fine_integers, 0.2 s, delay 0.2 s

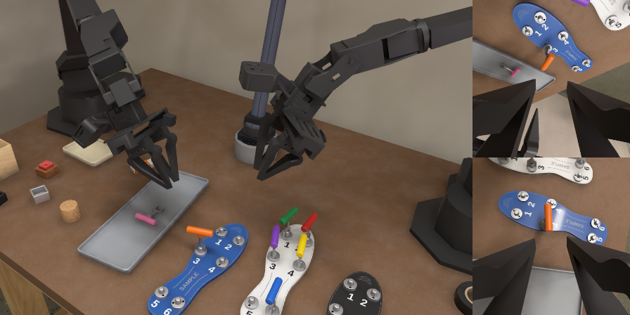R 337 1 144, 7 52 -85, 95 23 21, 28. L 284 137 180, 35 -42 -84, 80 60 3, 27. Camera 783 356 564, -74 -38 -56, -47 88 1
33708,55,14357,-16707,-22393,-6817,2750,28406,13736,17972,11749,23102,-3119,2742

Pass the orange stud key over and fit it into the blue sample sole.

done
